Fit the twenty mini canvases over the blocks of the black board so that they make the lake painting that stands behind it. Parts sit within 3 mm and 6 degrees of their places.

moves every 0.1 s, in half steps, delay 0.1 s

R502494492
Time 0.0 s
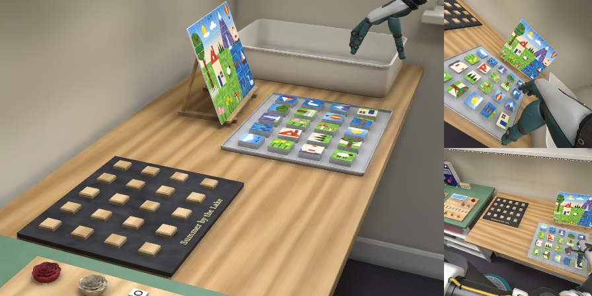C525 R598621663500600500405500532096t515488623i521606624m504606625r487607622l472604602e667547599

Rm500498500
Ri498500500m500481499r500489501l500498501
Ri496500500m500456485r500458494l502476507
Ri495500500m502444462r502436467l506446496
Rm502458456r503448447l507438468
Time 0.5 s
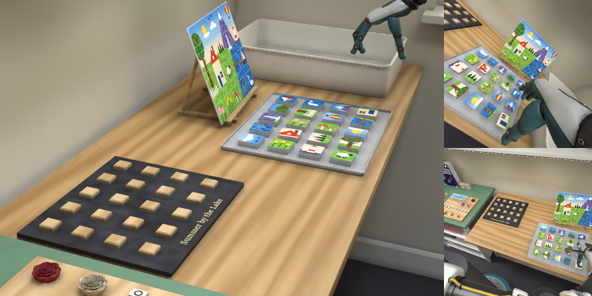C525 R598621662500600500405500532086t515488623i518605624m504573618r487578620l473590608e667547599

Ri498500500m502481468r502475456l504461454
Rl502488462
Rm500499494l500500484
Rm500500495r500501495l501500495
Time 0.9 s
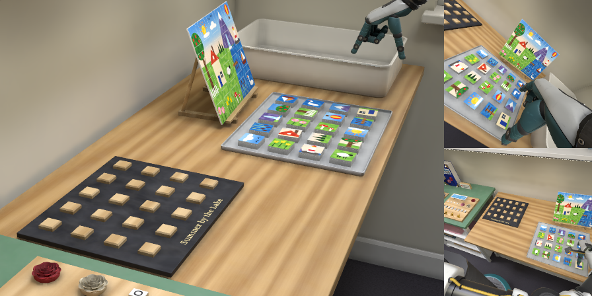C525 R598621663500600500405500532072t515488623i516605624m506543579r490539571l478539563e667547599

B502496506
B507486521
Rl500501499 B513475537
B517469545
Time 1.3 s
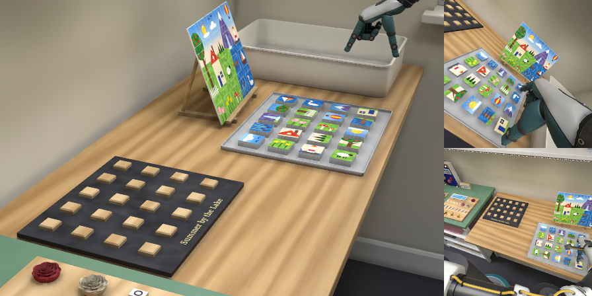C525 R591619663499600501404499528072t515488623i516605624m506543574r490540567l479538560e664547602

B515473540
B509483525
hold
hold
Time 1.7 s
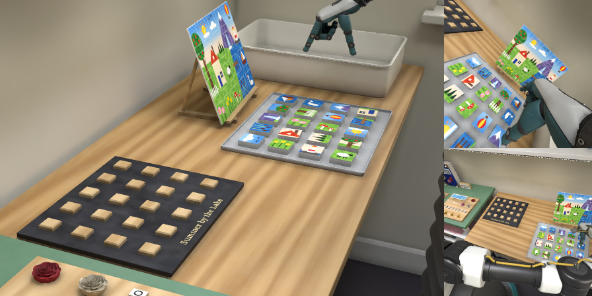C525 R569623673500600499402501518072t515488623i516605624m506543574r490540566l479539560e648547617

hold
hold
R509498498498500500500
hold
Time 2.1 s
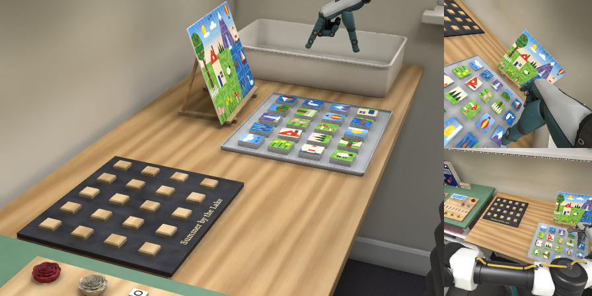C525 R571620669500600500402500518072t515488623i516605624m506543574r490540566l479539560e648546616

R500500502500500500500
hold
hold
hold
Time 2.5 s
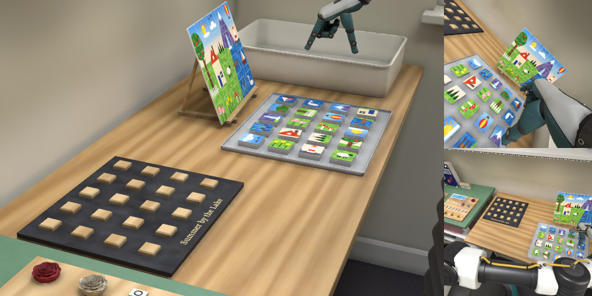C525 R570621671500600500402500518072t515488623i516605624m506543574r490540566l479539560e648547616

R504494491
R505506495e502516499
R503524495e502536499
R503542495e500548500
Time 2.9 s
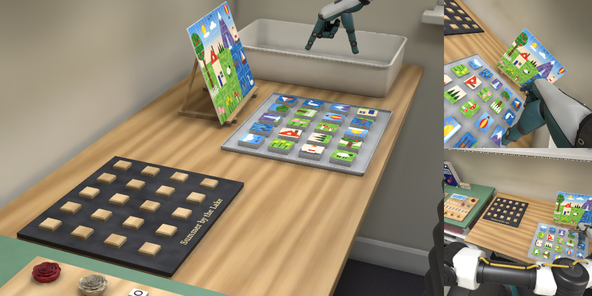C525 R571622670500600500402500518072t515488623i516605624m506543574r490540566l479539560e648547616

R501546496e496542501
R501538496e495540503
R499522494500500498500e498532501
Re500514500
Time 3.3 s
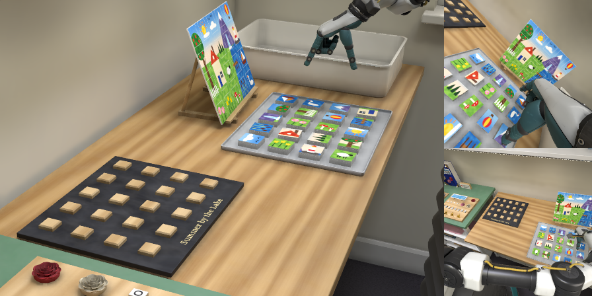C525 R571632671500600500402500518072t515488623i516605624m506543574r490540566l479539560e647556617

hold
hold
hold
hold
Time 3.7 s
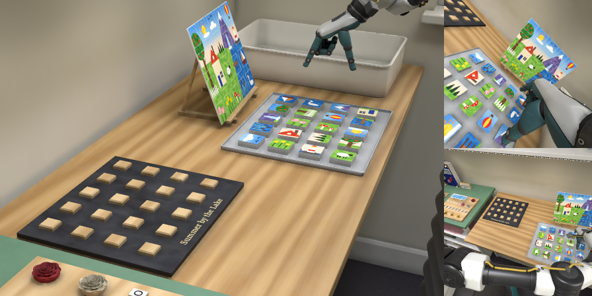C525 R570632671501600500402501518072t515488623i516605624m506543574r490540566l479539560e647557617

hold
hold
R499494494501498502500
R493490494503498505500
R487488495506496510500
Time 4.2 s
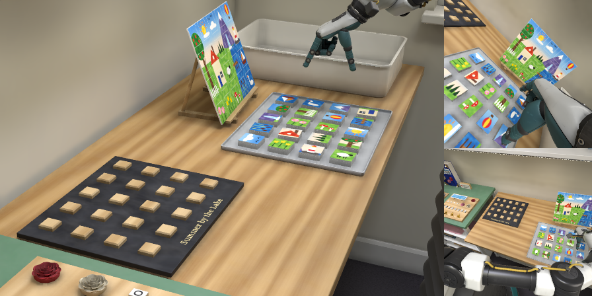C525 R570632671499600500402499518072t515488623i516605624m506543574r490540566l479539560e647557617

R482484498509494513500
R478484499513492515500e507516498
R473480500515492516500e505514497
R471478501516494518500e505516497
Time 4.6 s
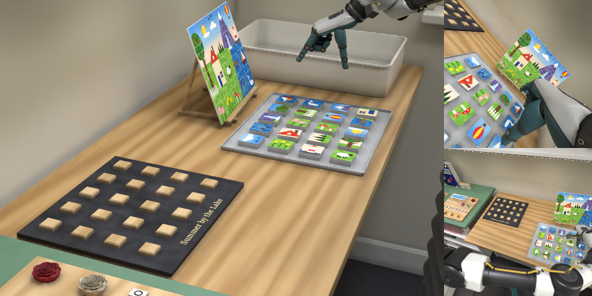C525 R565630672490599507401489513072t515488623i516605624m506543574r490540566l479539560e648559616

R466474504520494521500e508522494
R466472504521494522500e508524494
R466470506524496520500e508528494
R467466510528498521500e505530495
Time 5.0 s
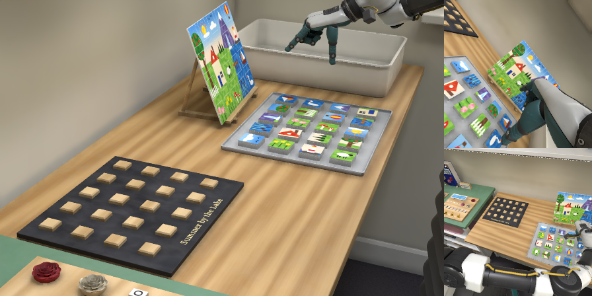C525 R557626674476595519404474507072t515488623i516605624m506543574r490540566l479539560e649562616

R469468511528500521500e506532491
R470468511528502519500e504532493
R472472512529504515500e500538490
R476472515530506513500e498538489
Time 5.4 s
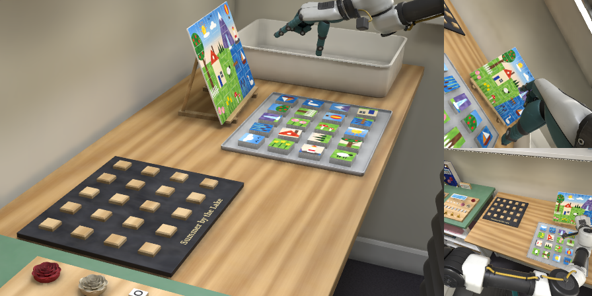C525 R550620678463586536408460501072t515488623i516605624m506543574r490540566l479539560e650567614

R479478511527508509500e497538489
R483482510526510504500e495538488
R486488507524510502500e492540490
R487492503521508497500e493538488
